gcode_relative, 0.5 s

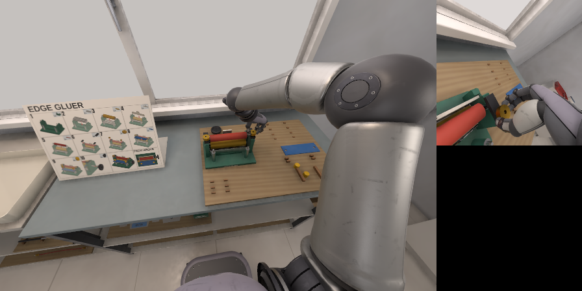R 535 -216 922, 0 0 -100, 25 -97 0, 19, tips 12 22 104, 20 54 105, 5 54 105, -8 36 47. Base. Head -8 49. Camera 129 -12 1329, 65 -10 -75, -15 -99 0

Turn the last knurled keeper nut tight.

G91 G1 X-0.9 Y-0.2 Z0.2 A-0.2 B0.0 C58.4 S34.2
M100 (thumb) -0.6 -13.7 0.2
M100 (index) 0.1 10.8 0.9
M100 (middle) 0.1 11.6 1.1
M100 (ring) 0.0 -1.3 4.2
